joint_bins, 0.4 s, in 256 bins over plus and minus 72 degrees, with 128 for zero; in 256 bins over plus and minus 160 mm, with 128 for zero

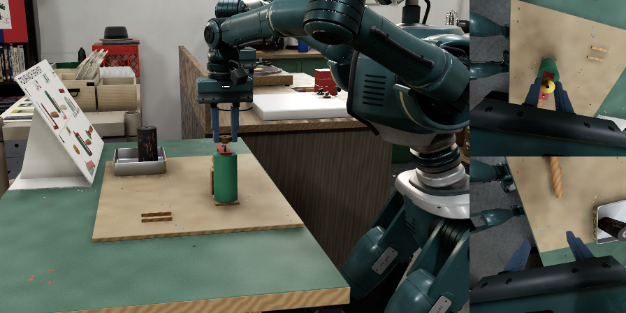R joints 121 44 -104 111 -66 91 -26, 402 -169 192, 0 0 -100, 100 0 0, 72. L joints 119 22 -111 94 -64 80 155, 453 69 153, 0 1 -100, 100 0 0, 26. Torso joints 355. Base. Camera 606 1238 427, -14 -96 -26, -99 15 -1

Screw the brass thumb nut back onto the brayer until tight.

128 128 128 128 128 128 128 166 127 129 127 129 127 127 128 37 128 128 128 128
